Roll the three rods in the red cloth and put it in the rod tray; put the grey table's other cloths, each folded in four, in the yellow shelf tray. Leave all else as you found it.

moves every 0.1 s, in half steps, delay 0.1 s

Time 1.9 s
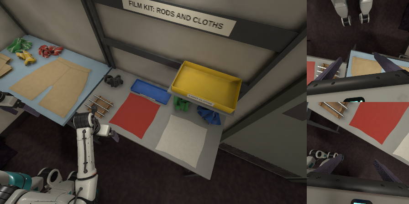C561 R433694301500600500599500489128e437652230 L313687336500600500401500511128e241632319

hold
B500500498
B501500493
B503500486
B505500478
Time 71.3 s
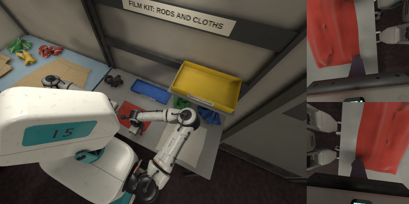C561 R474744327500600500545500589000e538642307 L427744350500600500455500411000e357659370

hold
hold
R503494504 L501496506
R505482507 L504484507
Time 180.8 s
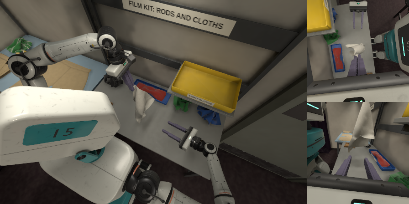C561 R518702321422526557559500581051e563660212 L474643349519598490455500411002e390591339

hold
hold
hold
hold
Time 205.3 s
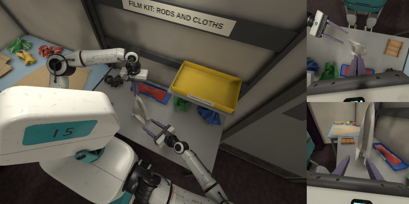C561 R490710328434542563571506570063e566664220 L476670357497599486401499515002e403609356

Re497510495
Re496514493
Re495520493
hold
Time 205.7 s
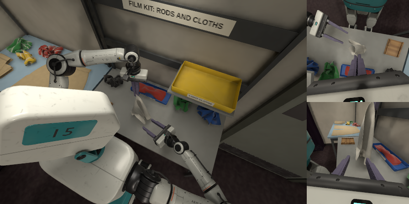C561 R490710328434542563571506570063e566667219 L476670357497599486401499515002e403609356

Re495520493
Re491528494
R498504500500504500497e490526492
R491510506498514502500e493520495
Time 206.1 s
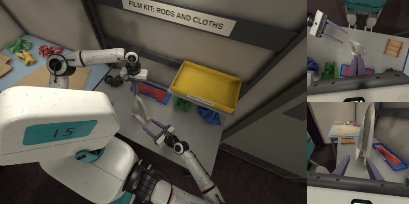C561 R490710328434542563571506570063e564672217 L476670357497599486401499515002e403609356

R481516508497522505500e494520501
R478514511
R478512515500506502496
R481516518
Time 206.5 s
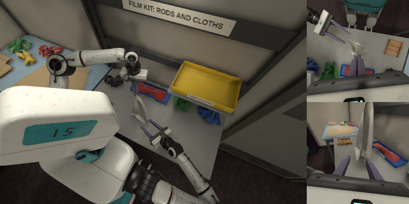C561 R487713330440541569578508562060e563678217 L476670357497599486401499515002e403609356

R482514520
R482512524
R485510525
R491508516
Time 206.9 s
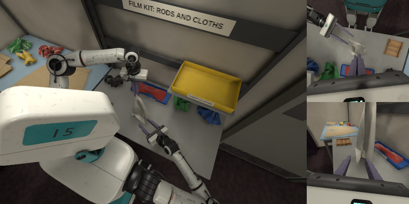C561 R483716334441540570579508561056e559691221 L476670357497599486401499515002e403609356

R497502505
R500500500
hold
R500500500500500500481
R498500500
R498502502500500500464
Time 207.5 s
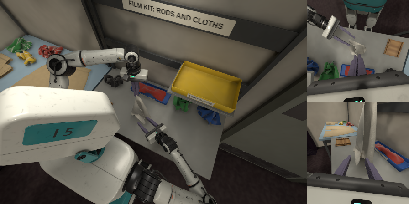C561 R481717336441541570579509561056e557695224 L476670357497599486401499515002e403609356

R498502502
R498502502
hold
hold
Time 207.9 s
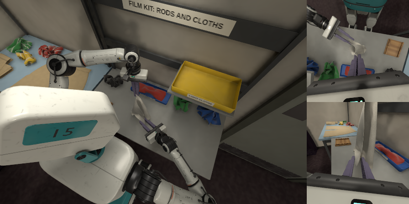C561 R481717337441541570579509561020e557696224 L476670357497599486401499515002e403609356

R500500500500500500480
hold
hold
hold
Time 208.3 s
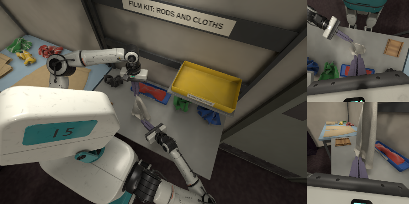C561 R481717337441541570579509561002e557696224 L476670357497599486401499515002e403609356

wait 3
R500496500498498498500 L498500500502498500500
R502494498497498496500 L496500499502496500500
R502492498497498495500 L492500500502494500500
R501490496497496495500 L489500498502492502500
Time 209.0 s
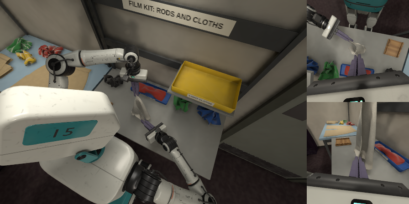C561 R481716337441542569578508562002e557696225 L475670357498599487401499513002e402609356

R501484496495496493500 L487500496502488502500
R503480495494494491500 L483502497502484502500
R503476495492492489500 L479500496504482501500
R505472493491492485500 L475500495505478503500
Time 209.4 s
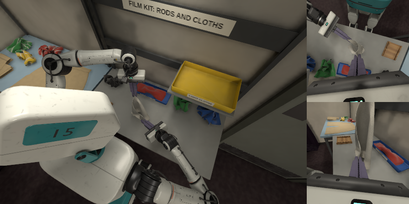C561 R482713336441548565577506564002e559694228 L472671357498599489400498504002e399607356

R504466491489490484500 L471502496505474503500
R506464491486490482500 L468502494507472503500
R504468491489490484500 L471500496505474503500
R502474491491490485500 L477500496505478503500
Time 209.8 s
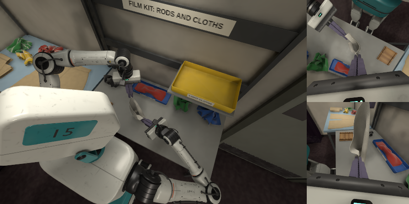C561 R483706334444560557573503569002e563692239 L466671356498600493401497485002e393604354

R505478493491492487500 L479500496505482503500e485484485
R505476493492494489500 L479500496505482503500
R503474493491492487500 L479500496505480503500
R503474493491492487500 L479502496505480503500
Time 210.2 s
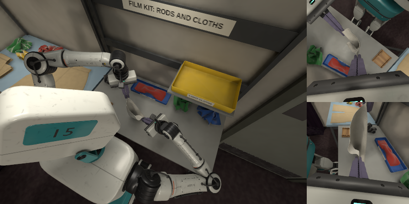C561 R484700332447569549569501573002e564689250 L461671355496600496405495470002e389601351

R505474493491492487500 L477500496504480501500
R505474493491492487500 L477500496504480501500
R505474495491492485500 L477500496505480503500
R505476495491492485500 L477502496505480503500
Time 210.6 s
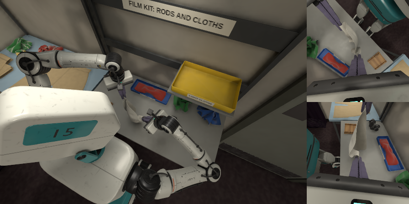C561 R485695331451577541564499577002e565684261 L456671354495600499411496455002e384599349

R505476493491492487500 L476500494505478503500
R502474491491492487500 L476500494505478503500
R503474493491494487500 L479500496505480503500e487486484
R503476495491494487500 L481502496502482502500e489486484
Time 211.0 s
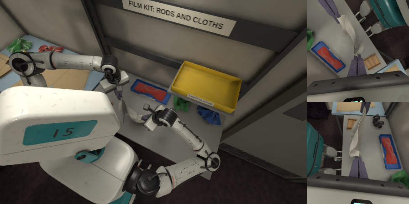C561 R486689329457584533559498581002e564677272 L451671353493600502419496441002e381597347

R505476493492492489500 L479500496502482502500e487490486
R505476493491492487500e496458529 L477500496505480503500e485500497
R505470493491492484500e494436532 L473500495507476503500e483506505
R504464491488490482500e492426532 L469502496507472505500e479510508
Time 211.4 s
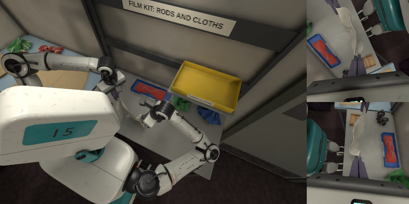C561 R487684328464590525555498584002e562669280 L446671352491600504429496430002e378595344

R506464491489490484500e491428524 L470502494507474503500e481510508
R506468491489492486500e491436516 L475502495505476503500
R505474493491492487500e489446515 L479500496505480503500
R503480495494494489500e488458513 L481500498505484503500
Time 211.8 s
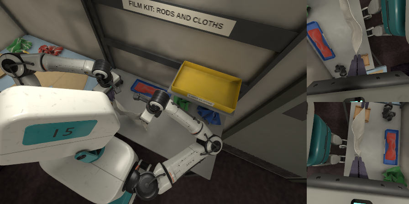C561 R488676326474595515549499587002e560654285 L440672351488599507444499417002e374596345

R503486495495496493500e491468506 L485500497502488502500e491502498
R502488498497496495500e494472501 L489500498500490502500e491508508
R502490498497496496500e496476501 L492500500500492502500e494508509
R502494498497498496500e498480498 L494500499502494500500e496506509
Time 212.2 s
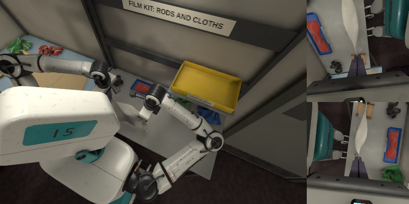C561 R488672325480597510545500589002e558646287 L437672351485599508453500412002e372596345

R500496498e498488498 Le497504507
hold
hold
hold
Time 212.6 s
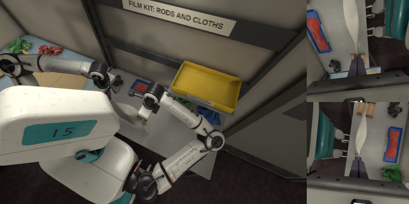C561 R488671324482598509545500590002e558643287 L436672351485599508455501410002e371597346

hold
hold
hold
hold
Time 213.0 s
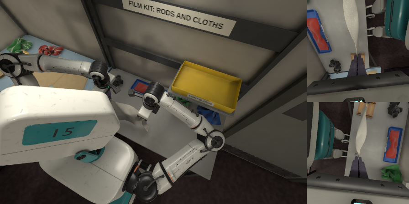C561 R488671324481598509545500590002e558643287 L436672351485599508455501411002e371597346

hold
hold
hold
hold
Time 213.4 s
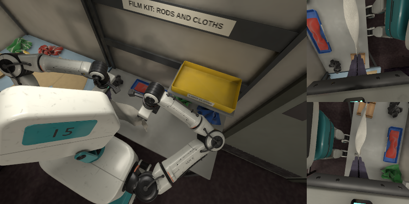C561 R488671324481598509545500590002e558643287 L436672351485599508455501411002e371597346

hold
hold
hold
hold
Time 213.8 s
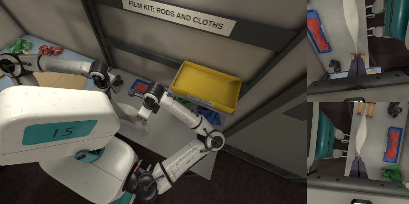C561 R488671324481598509545500590002e558643287 L436672351485599508455501411002e371597346

hold
hold
hold
hold
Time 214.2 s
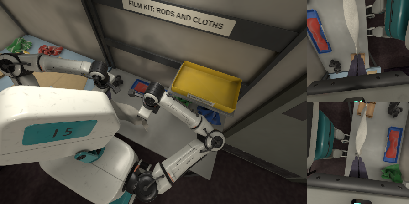C561 R488671324481598509545500590002e558643287 L436672351485599508455501411002e371597346

hold
hold
hold
R487508498497500495500e489480508 L482506500
R473514497495500487500e477460519 L464512501498500498500
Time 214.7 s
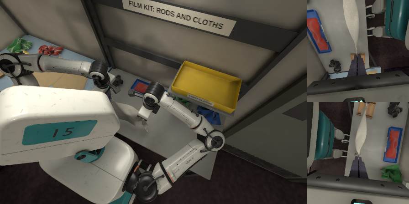C561 R488671324481598509545500590002e558643287 L436672351485599508455501411002e371597346

R467516500495500485500e470454522 L460516504497500496500
R473518505493500487500e471460520 L465518509497500496500
R478524513496500493500e477478519 L474522513500500498500
R479526516504500497500 L479526518502500498500e473526516
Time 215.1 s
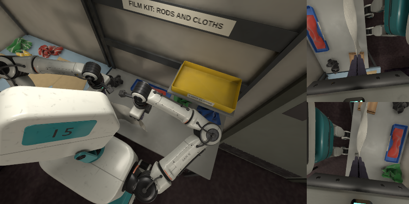C561 R482675325492600504545500589002e552634291 L428675351487599506455500411002e362601347

R484528520 L484528520504500499500e478532525
R490528522504498499500 L490528520506500499500
R502526522505498497500 L500526522506500499500
R509522523507500496500 L509522525505500497500
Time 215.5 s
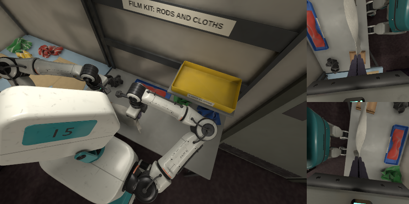C561 R479681329493600506544497590002e549635295 L425681356489599509455503411002e357607350

R514520528 L514520528505500497500
R517520533505500497500 L517520533505500497500
R517522535507500496500 L517522535505500497500
R517522533507500496500 L517522533505500497500
